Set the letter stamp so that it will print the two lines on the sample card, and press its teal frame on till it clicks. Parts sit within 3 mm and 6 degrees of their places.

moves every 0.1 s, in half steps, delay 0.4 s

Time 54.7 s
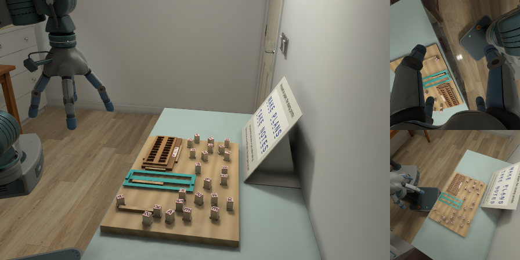C526 R424584444500600500469500595160t500407658i593500658m500593658r407500658e355540441

hold
B505500496
B517500487
B532499474
R506502501 B544499464
B551498460
B551498460
B544498465
B533499476
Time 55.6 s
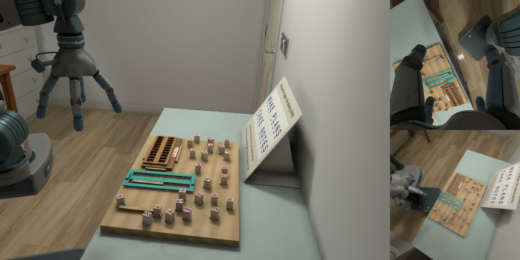C526 R434584441500600500476500597160t500407658i593500658m500593658r407500658e365540443

B518500488
hold
hold
hold
hold
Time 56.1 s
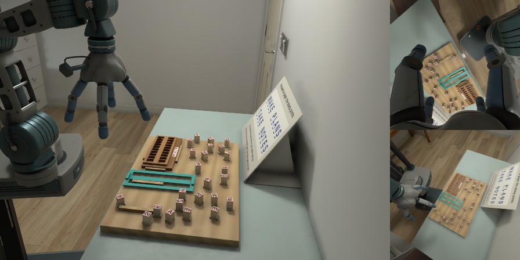C526 R450584435500600500487500599160t500407658i593500658m500593658r407500658e381540444

hold
hold
Ri503500499r497500499
Ri511500495r489500495
Ri518500490r482500490
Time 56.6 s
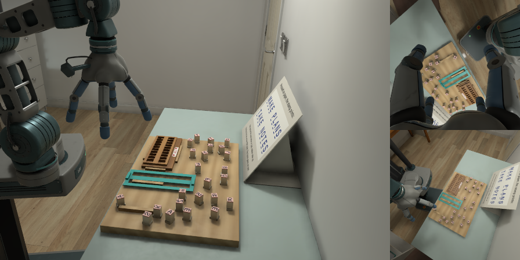C526 R450584435500600500487500599160t500407658i593500658m500593658r407500658e381540444

Ri522500486r478500486
Ri515500490r485500490
Ri512500491r488500491
Ri508500494r492500494
Ri506500495r494500495
Rt500501500i504500496m500499500r496500496
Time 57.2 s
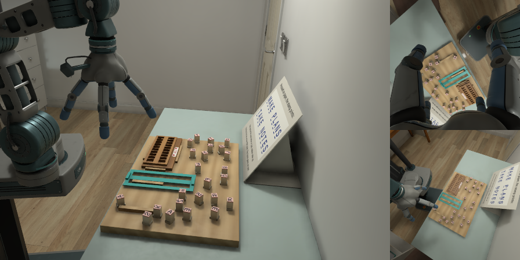C526 R450584435500600500487500599160t500407658i612500647m500593658r388500647e381540444

R504500505500502500500t500512500i502500498m500488500r498500498
R511500512500506500500
R524500525500514500500t500511499m500489499
R534500539500524500500t500511499m500490499
R547500553500532500500t500512500m500489500
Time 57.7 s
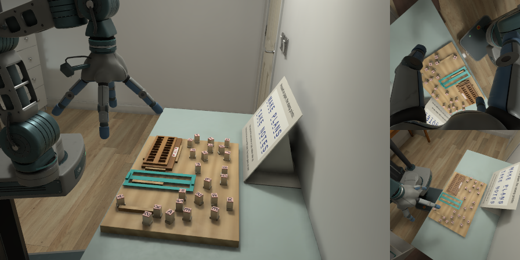C526 R450584435500600500487500599160t500408658i623500639m500592658r377500639e381540444

R557500563500536500500t500513500m500488500
R561500569500538500500t500513500m500488500
R561500569500540500500t500512500m500488500
R559500569502540499500t500512500m500488500
R559502569502540499500t500512500m500488500
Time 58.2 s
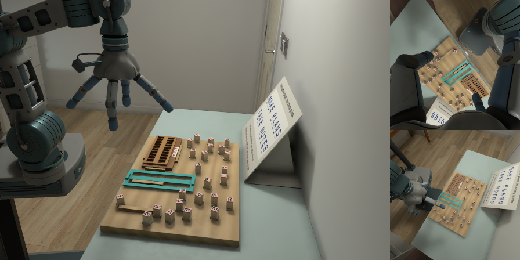C526 R458584444500600500507500600126t500429657i624500638m500574658r376500638e391539446

R561504569500540500500t500512500m500488500
R561506569500540500500t500512500m500488500
R560514567502540499500t500512500m500488500
R560524567500540497500t500512500m500488500
R560532567500540497500t500512500m500488500
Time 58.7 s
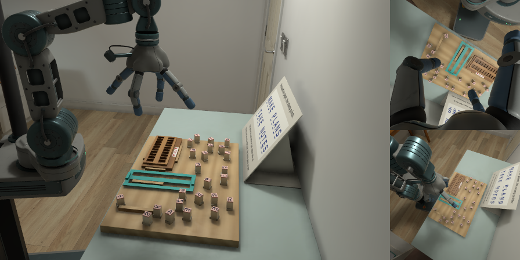C526 R475584462500600500543500590089t500448657i624500638m500556658r376500638e408538452

R561540569500540500500t500512500m500487500
R560546567500540500500t500511500m500487500
R560552567500540497500t500505500m500488500
R560556567500540497500t500503500m500494500
R560560567500540497500m500498500
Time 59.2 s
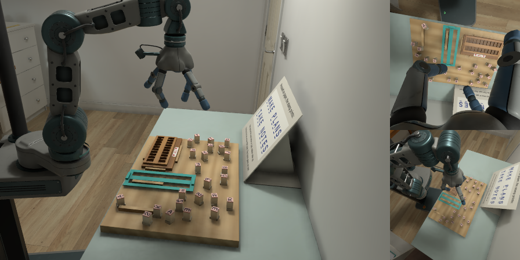C526 R491590481500600500573500568052t500467658i624500638m500538658r376500638e425539462

R561564569500538497500t500506498i498500502m500493497r502500502
R560566567502538499500t500501499i500500501m500498499r499500500
R560566567502540499500t500499500m500499500
R562568566500540497500i501500499m500501501r499500499
R560566567500540497500t500499501
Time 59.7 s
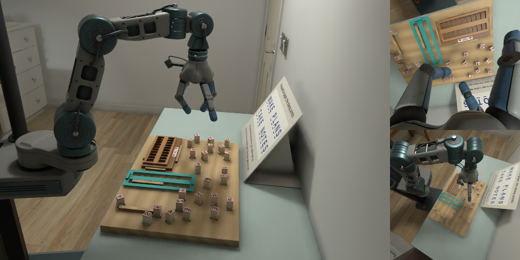C526 R507605499500600500593501536032t500476658i624500638m500526658r376500638e442544475

R560564567500540497500
R561560565500540497500
R561558565500538497500
R550554557502532499500
R541548545502526499500
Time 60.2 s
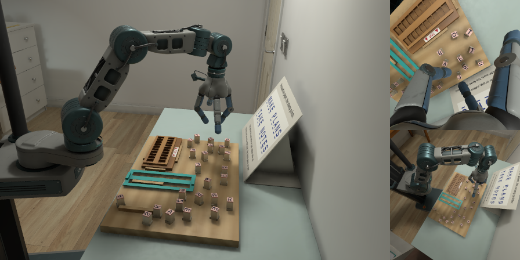C526 R523622517499600500600501500029t500476657i624500638m500524657r376500638e459554490

R526540525500516497500
R514534512500508497500
R506524505
R501516502t500501500m500499500
R500508500t500503499m500496499r501500501
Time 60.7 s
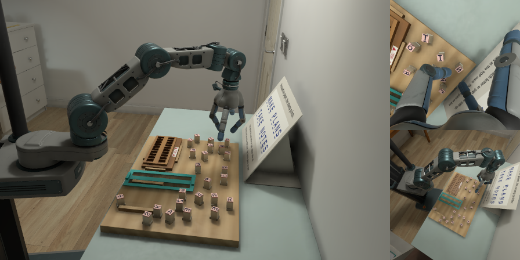C526 R536637531499600500596501471029t500476658i624500638m500524657r376500638e471568503

Rt500508496i497500503m500489495r505500504
Rt500504498i499500500m500495498r501500501
Rt500506498i497500503m500491496r505500504
Rt500498501i501500499m500501501r498500499
Rt500502499i498500502m500495498r504500503
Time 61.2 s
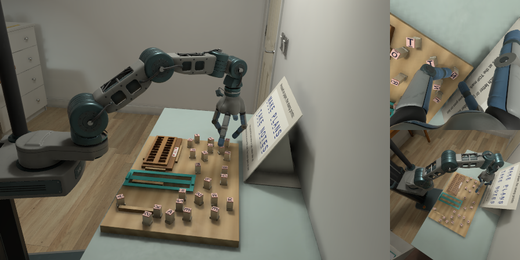C526 R537642532500600500595500468025t500478657i624500638m500522657r376500638e471569504

Rt500495503i502500498m500507504r497500497
hold
hold
R496500498
R495502496
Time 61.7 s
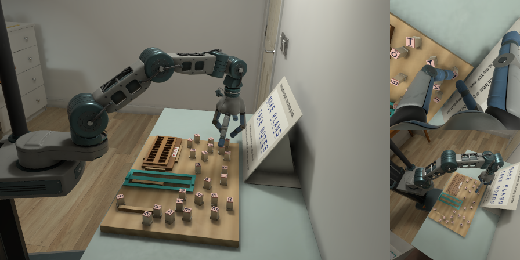C526 R537642532500600500595500469014t500482655i622500640m500515654r380500641e471569503

R495508496m500501500
R499520498
R500528500
R500530500
R500520500
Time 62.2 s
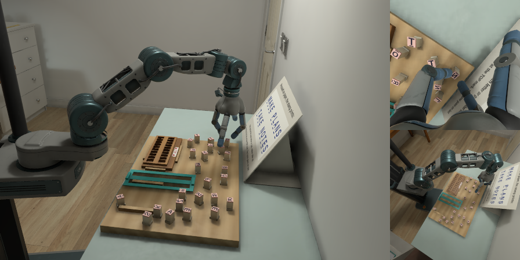C526 R536642532500600500595500469024t500479658i624500638m500521658r376500638e471568503

R500510500t500506500m500495500
R500504500
Rt500506500m500495500
Rt500506500m500495500
Rt500502499m500497499
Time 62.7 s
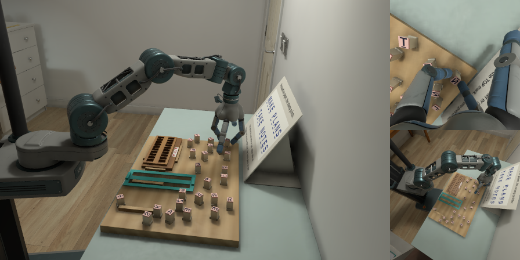C526 R536648532500600500595500469022t500480658i624500638m500521657r376500638e472570503

Ri498500501r501500501
R500498500i498500502m500497498r502500502
R500486500i497500503
R500468500i496500504r502500502
R497450500500496500500i497500502r503500503
R489440498500492500500i499500500r503500503
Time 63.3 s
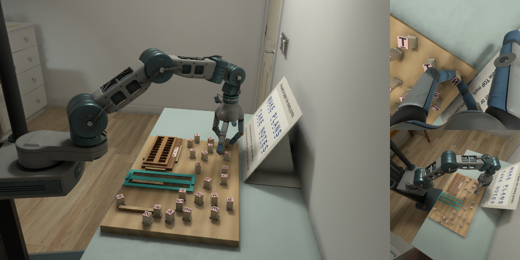C526 R536648532500600500595500469014t500484658i623500639m500518658r377500638e472570503

R467446492500476500500
R443460487500458500500r502500502
R416476480498436501500
R392490476498418501500r500500499
R376498475500408503500e415444436
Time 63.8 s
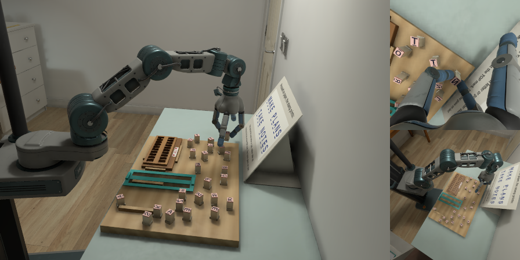C526 R535637532501600500596499473014t500484658i620500642m500518658r380500642e468564501

R371500474500404503500
R371500471500402503500
R371500474500402503500
R374500474500406503500
R382502476500412503500
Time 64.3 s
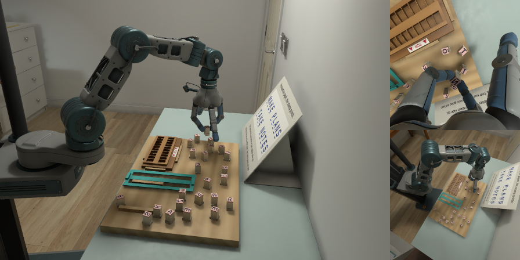C526 R509633526501600500592499540014t500484658i620500642m500518658r381500643e447548487

R406504480500428503500
R430506487500446503500
R460506493498470504500
R482504496498488501500
hold
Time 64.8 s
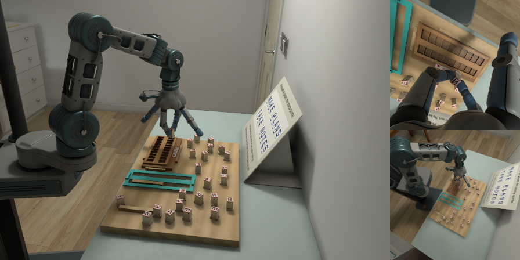C526 R476634519501600500531499595014t500484658i620500642m500518658r381500643e426540472

R500500500500500503500
R500500500500500503500
hold
hold
hold
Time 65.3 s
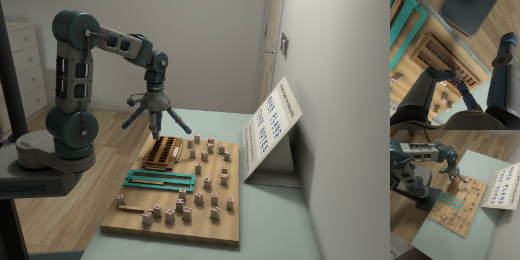C526 R469635518501600500511500599014t500484658i620500642m500518658r381500643e424539470

hold
R498508501
R497516500500498500500
R497524500
R499528498
R500530500
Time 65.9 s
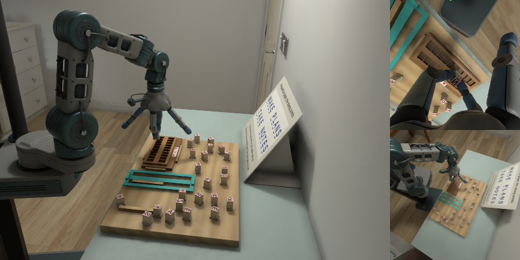C526 R469635518500600500511500599014t500484658i620500642m500518658r381500643e424540471

R500526500
R500520500
R500514500
R500510500
R500508500
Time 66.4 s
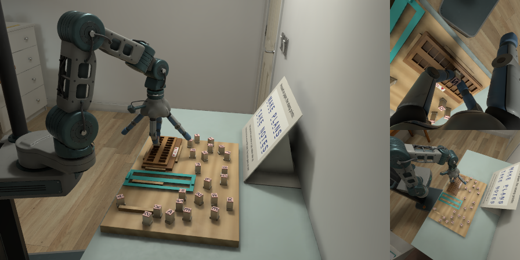C526 R468642518500600500510500599014t500484658i620500642m500518658r381500643e426540473

hold
R500502500
hold
hold
Rm500498499r499500499
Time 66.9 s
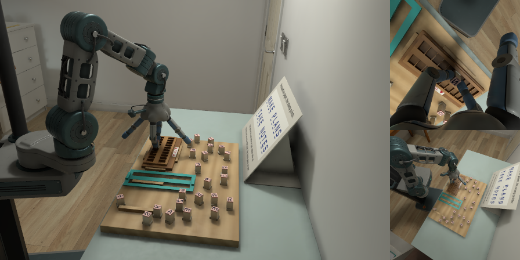C526 R469645518500600500510500599014t500484658i620500642m500518658r381500643e427541474

Rt500501500m500499500r499500500
Rt500499500m500501500
Rt500497500m500503500
Rt500496500m500504500
Rt500496500
Ri502500498m500501500r498500498
Ri503500497r497500497
Ri503500497r497500497
R500492500r497500497
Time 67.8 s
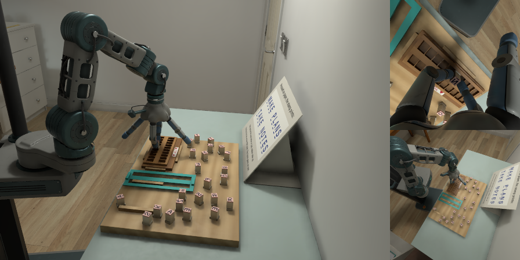C526 R469645518500600500510500599021t500481658i620500642m500521658r380500642e427541474

R500482500t500499500i502500498m500501500
R500470500
R502464496500504500500
R509468486500516500500
R519476471500532500500
